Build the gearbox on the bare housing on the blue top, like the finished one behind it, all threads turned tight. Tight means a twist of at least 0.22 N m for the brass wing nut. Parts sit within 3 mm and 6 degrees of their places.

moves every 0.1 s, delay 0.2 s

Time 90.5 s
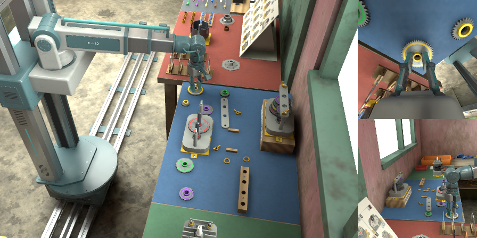C545 R517777578500600500414500449022e492717578

R500457492
R500446483
R500442471
R500444460
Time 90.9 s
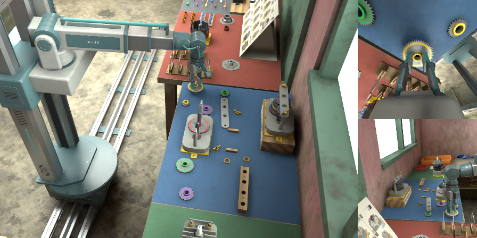C545 R517770577500600500414500449022e492712578

R501451451
R501458444
R501466439500500500500
R501471435
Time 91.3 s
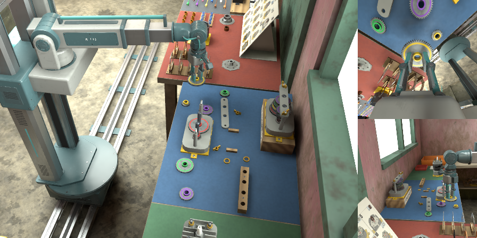C545 R517752566500600500414500449022e492696568

R501475433
R501477432
R501480432
R501485432
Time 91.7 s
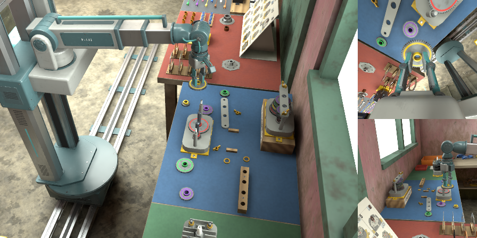C545 R517742545500600500414500449022e493688550

R501494436
R501504443
R501515458
R500521473
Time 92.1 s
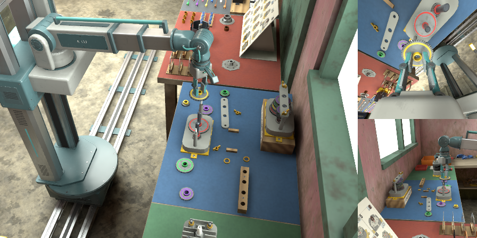C545 R517736523500600500414500449022e494683531

R500520486
R500514494
R500507498
hold
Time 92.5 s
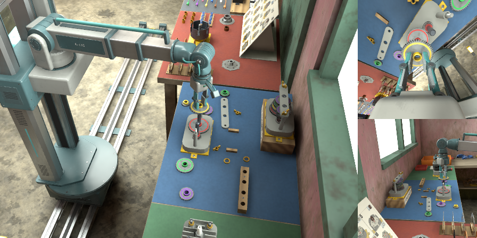C545 R517742511500600500414500449022e494688521

hold
hold
R500503500
R500507500
R500510500
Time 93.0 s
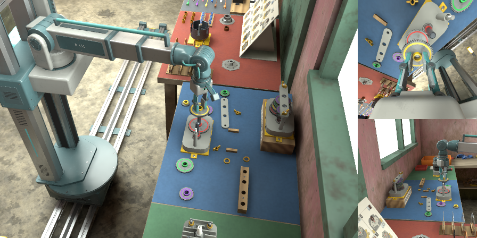C545 R517744511500600500414500449022e494690521

R500510500
R500510500
R500511500
R500512500
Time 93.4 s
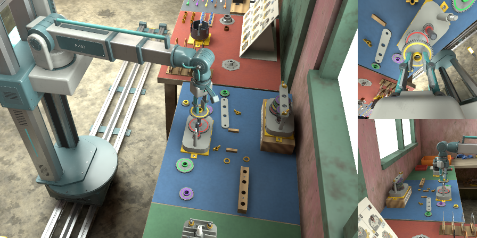C545 R517747511500600500414500449022e494692521

R500513500
R499513500
R499513500
R500516500
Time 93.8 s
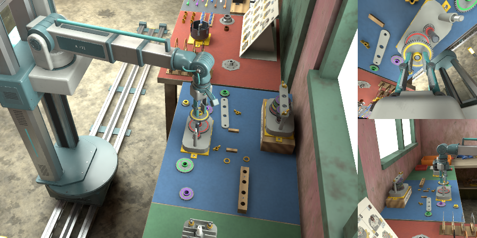C545 R517751511500600500414500449022e494696521

R500519500
R500523500
R500522500
R500517500
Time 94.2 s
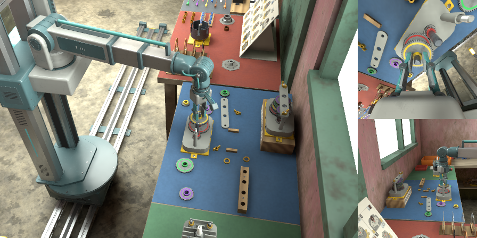C545 R517757511500600500414500449022e494700521

R500511500
hold
hold
hold
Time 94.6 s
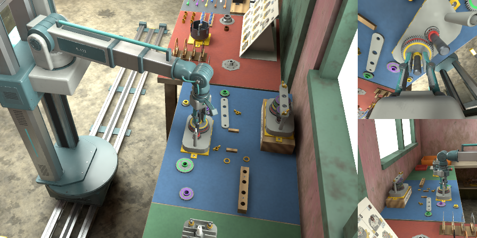C545 R517763511500600500414500449022e494706521

R500499500
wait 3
R500501500500500500510
R500502500
hold
R500500500
R500489500
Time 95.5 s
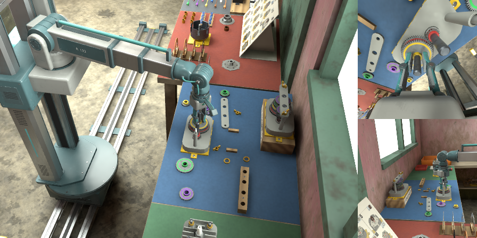C545 R517763511500600500414500449022e494706521

R500475500
R500459501
R499449502
R497448509
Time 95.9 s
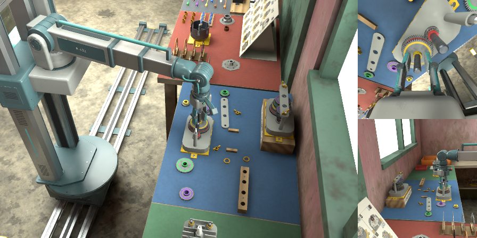C545 R517760511500600500414500449032e494703521

R494455518500500500507
R490471534
R485488549
R482505559
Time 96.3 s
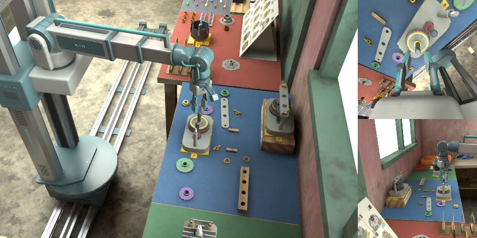C545 R516744513500600500414500449032e493690523

R480517564
R481528564
R482535561
R484544554
